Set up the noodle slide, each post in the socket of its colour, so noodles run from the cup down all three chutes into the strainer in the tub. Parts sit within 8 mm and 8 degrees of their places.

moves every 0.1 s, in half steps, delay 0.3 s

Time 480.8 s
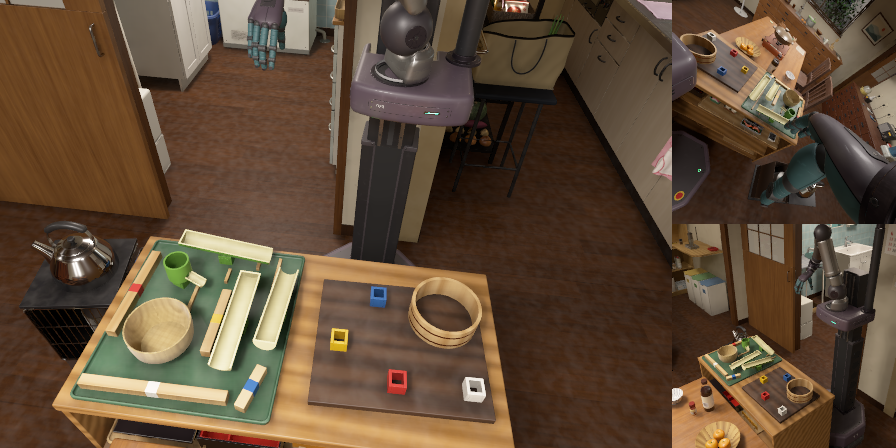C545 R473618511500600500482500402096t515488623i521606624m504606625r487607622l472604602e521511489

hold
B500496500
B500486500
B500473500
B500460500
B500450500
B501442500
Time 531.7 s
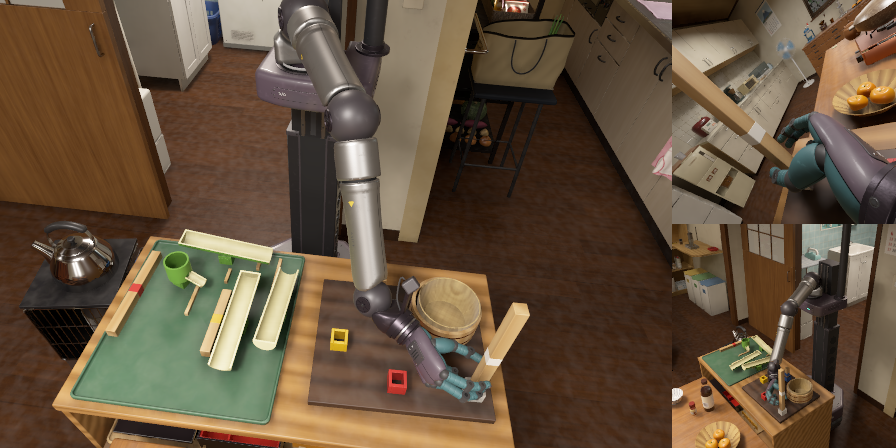C545 R579689344596524490490499401039t515520624i524574626m506574625r490541564l479539558e517608425

R373472524501486516500
R357478529501478523500e454440487
R349484530501470531500
R348488533499464539500
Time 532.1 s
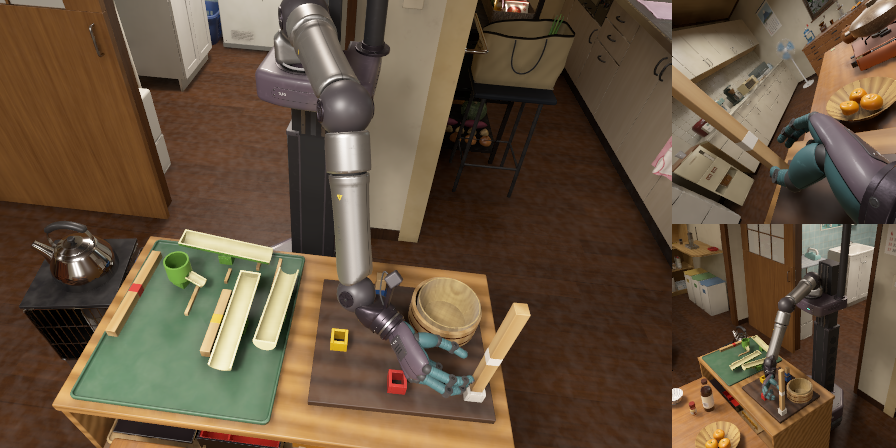C545 R568686345596526491491499400038t515520624i524574626m506574625r490540565l479539559e512602423

R351492534496458543500
R352494535494456546500
R353496534491456546500
R356496535488456548500
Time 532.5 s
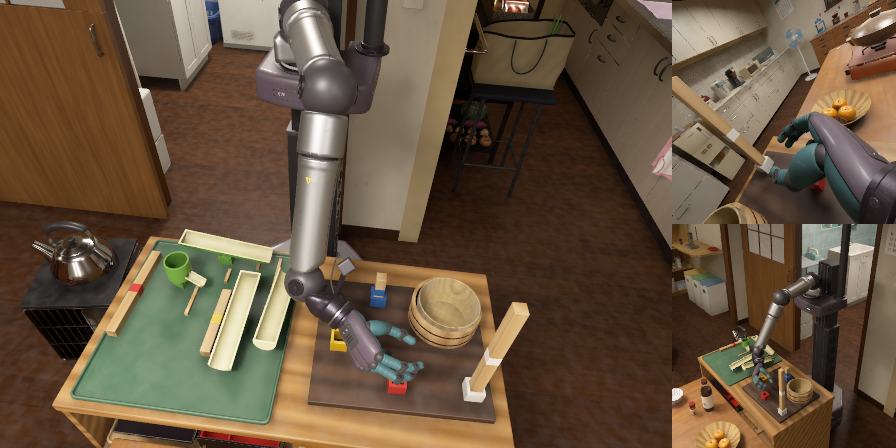C545 R544684350591541505506498400038t515520624i524574626m506574625r490540565l479539559e504592421

R359498536484454546500
R360500537481454545500
R358502538480454543500
R359502540476456541500e476502499
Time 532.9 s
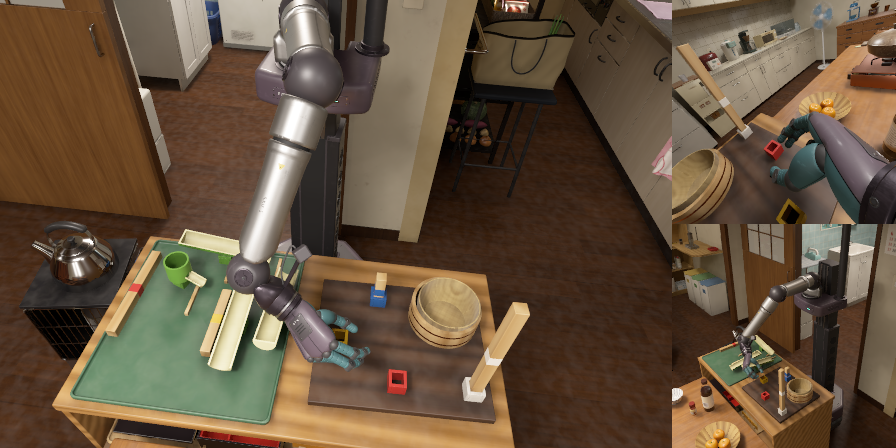C545 R519684356573564523531499405038t515520624i524574626m506574625r490540565l479539559e498588421

R361504542474456541500
R362506543470456538500
R362508543469454537500
R360508545467454533500
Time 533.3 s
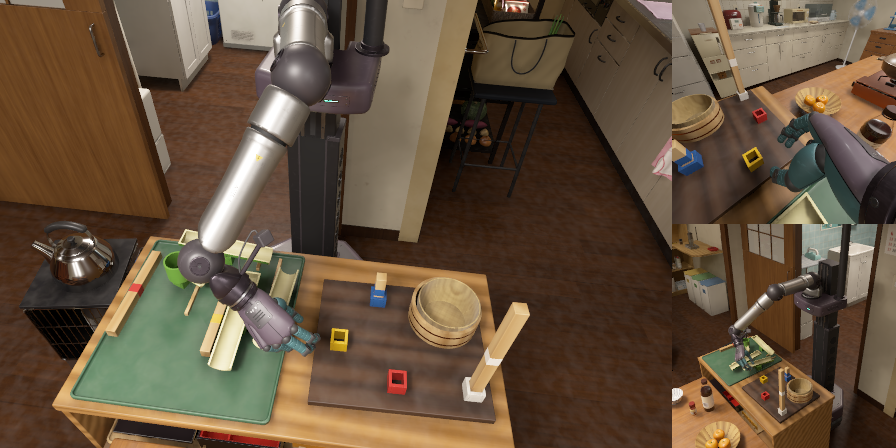C545 R495685362547583530555499416038t515520624i524574626m506574625r490540565l479539559e494587420

R360510545466456532500
R358510546462456529500
R359512547461456528500
R358514548458456524500
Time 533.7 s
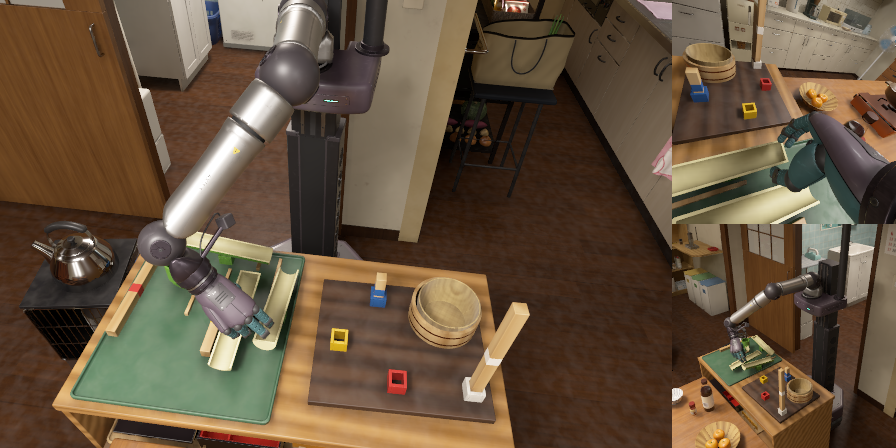C545 R471687369521595523574500433038t515520624i524574626m506574625r490540565l479539559e489586420

R358516548457456523500
R356518549457456518500
R353520549458458515500
R353522549463464512500
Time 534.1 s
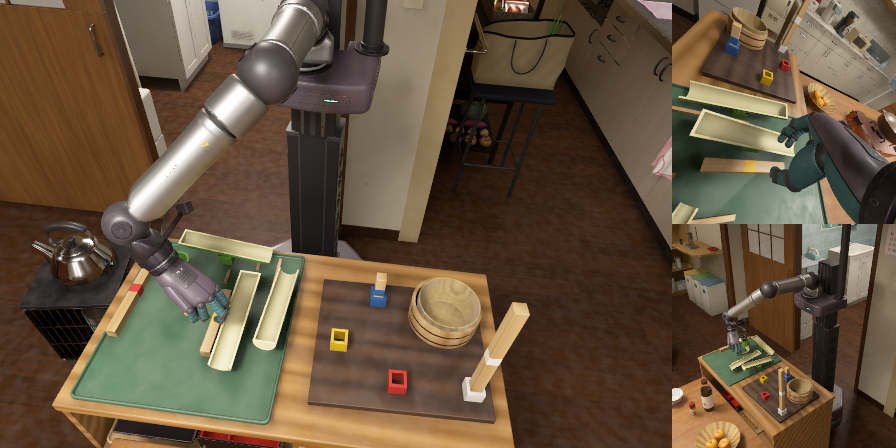C545 R446689375502600504589500454038t515520624i524574626m506574625r490540565l479539559e479587421

R357524547469472508500
R368524542477480505500
R388526536486488504500
R411528528492492503500
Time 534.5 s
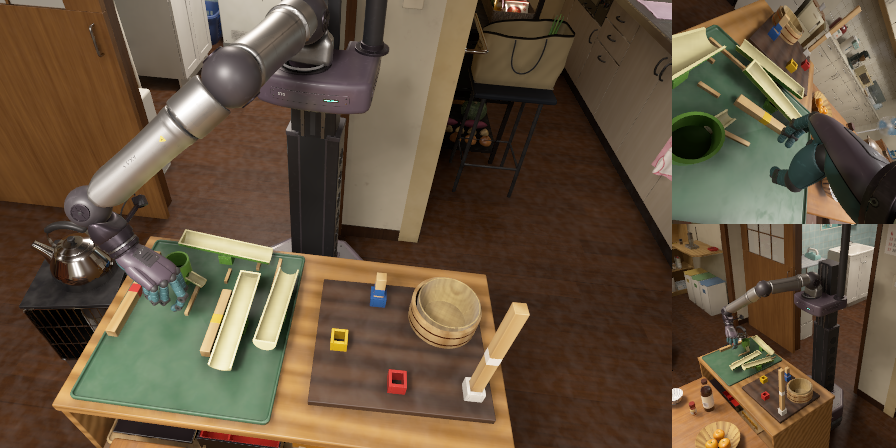C545 R422693382494598479597500476038t515520624i524574626m506574625r490540565l479539559e462591425

R442532521
R465532513
R485524507
hold
